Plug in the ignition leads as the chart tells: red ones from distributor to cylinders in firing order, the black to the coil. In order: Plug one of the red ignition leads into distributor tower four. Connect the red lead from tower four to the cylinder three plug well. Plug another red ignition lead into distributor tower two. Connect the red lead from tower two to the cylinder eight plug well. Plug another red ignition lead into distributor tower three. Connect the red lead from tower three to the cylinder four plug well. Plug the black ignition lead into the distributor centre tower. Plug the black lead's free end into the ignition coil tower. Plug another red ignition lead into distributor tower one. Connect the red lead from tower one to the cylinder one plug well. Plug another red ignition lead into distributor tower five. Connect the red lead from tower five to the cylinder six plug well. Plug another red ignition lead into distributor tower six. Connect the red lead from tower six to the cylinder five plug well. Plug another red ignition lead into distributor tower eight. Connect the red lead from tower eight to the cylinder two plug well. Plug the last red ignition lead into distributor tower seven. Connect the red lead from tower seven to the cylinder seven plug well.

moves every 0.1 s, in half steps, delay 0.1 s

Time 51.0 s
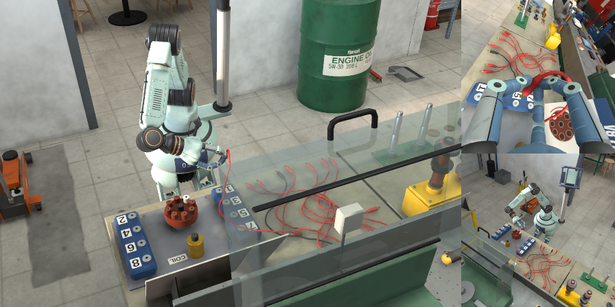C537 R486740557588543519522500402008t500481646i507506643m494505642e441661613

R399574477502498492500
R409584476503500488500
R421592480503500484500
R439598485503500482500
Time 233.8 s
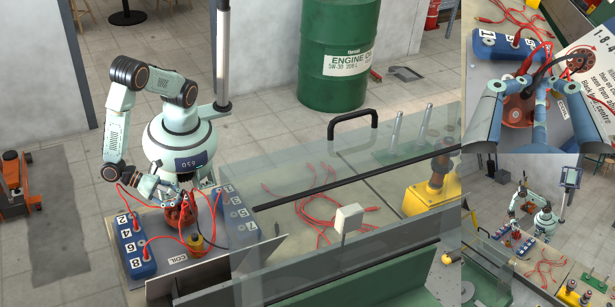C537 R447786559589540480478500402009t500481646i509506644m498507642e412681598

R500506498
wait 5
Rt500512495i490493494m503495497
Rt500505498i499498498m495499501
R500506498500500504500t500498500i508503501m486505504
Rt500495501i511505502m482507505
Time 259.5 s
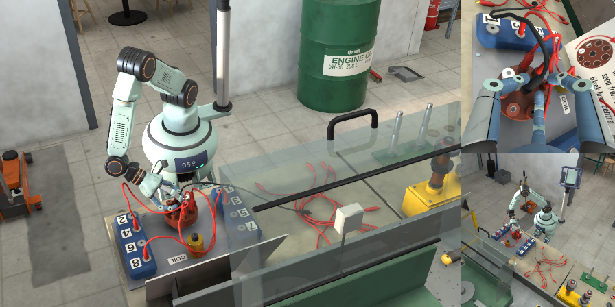C537 R447787558579560486484499401033t500475647i522514646m481513645e419675601

R506496500506486536500
R506496500504484534500i503500502m494501501
R506496500504482534500m500500501
R506498500502480534500m508498499
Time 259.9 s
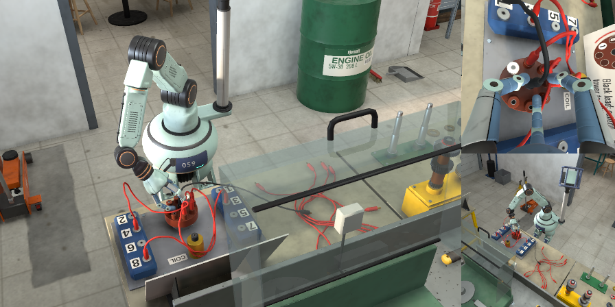C537 R447787559562579496495499400040t500475647i522513647m469515648e428667607

R506496500500478534500i502500501m509498499
R506496500497478532500m508498498
R506498500497476530500i501500501
R506500500497474528500
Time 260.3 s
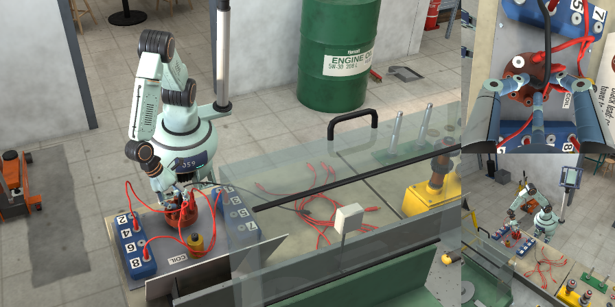C537 R448787559541591504511499401034t500475647i522512647m478513647e436663610

R506500500495472528500
R506500502493472526500i501501501
R508504506493472526500
R508508508493472526500
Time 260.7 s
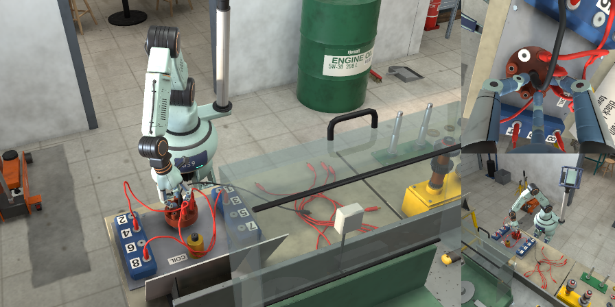C537 R448786559522597506531499405033t500475647i519514647m479512646e441661613

R508510508493474524500
R508514510493476522500i506498502
R508516510493478520500i510495502
R506518510497484516500i513493503
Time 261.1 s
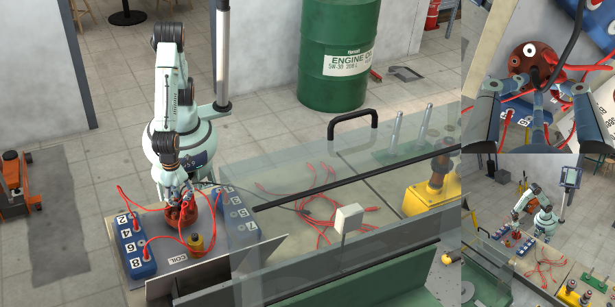C537 R448784559507600501547497412031t500475647i512518645m479512646e446658617

R506520510499488514500i516492504
Ri519491504
Ri521491505
Ri523491505
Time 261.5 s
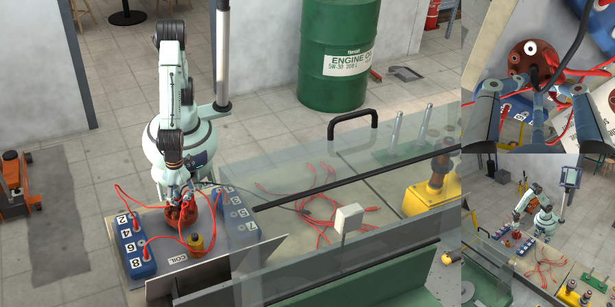C537 R449784559503600498552497415030t500475647i509517644m479512646e447658618

Ri525491505
Ri527491505
R503522514i528490505
Ri530490505
Ri531490504
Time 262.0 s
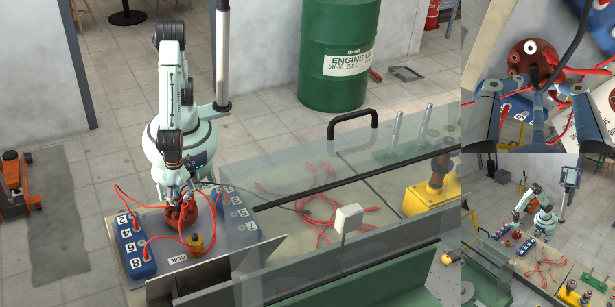C537 R449784558504600498552497415030t500475647i511516645m479512646e447658618

R503520516i532489504
R505514516i533489503
R505508516i534488503
R505506516i534488502
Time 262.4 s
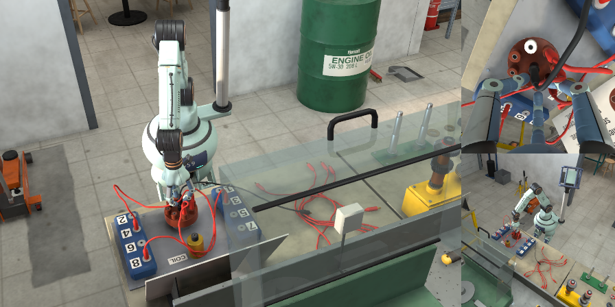C537 R448784558503600499551497414031t500475647i514515646m479512646e447658619

R507506518i533490502
R507506518i533490502
R507504518i534489501
R507498516i534489501
